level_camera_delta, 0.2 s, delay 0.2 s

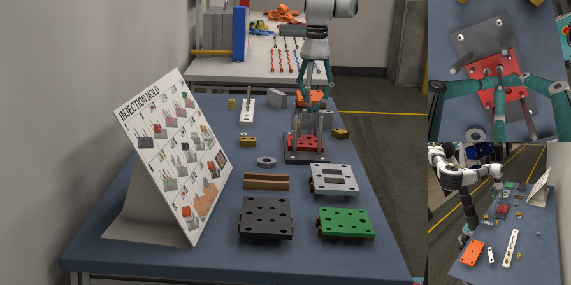R 285 412 1490, 0 100 0, 57 0 -82, 3, tips 0 -8 199, 7 4 200, -7 4 199. Base. Camera 532, 0 33 94, 100 -1 0

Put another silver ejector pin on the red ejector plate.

R500510500500500500497t500508498i487493494m513493494 B500500500
